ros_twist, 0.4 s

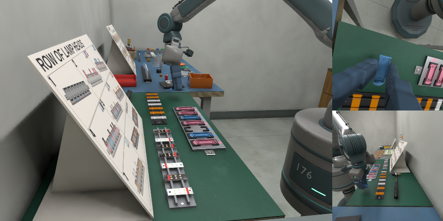R 349 -493 52, -6 24 -97, 30 93 22, 19. Base. Camera 783 357 310, -39 -85 -35, -91 40 2

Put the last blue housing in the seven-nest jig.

twist: {linear: {x: 0.083, y: 0.296, z: 0.001}, angular: {x: -0.07, y: -0.01, z: 0.03}}
gripper: {position: 0.017}
cmd_vel: {linear: {x: 0.000, y: 0.000}, angular: {z: 0.000}}
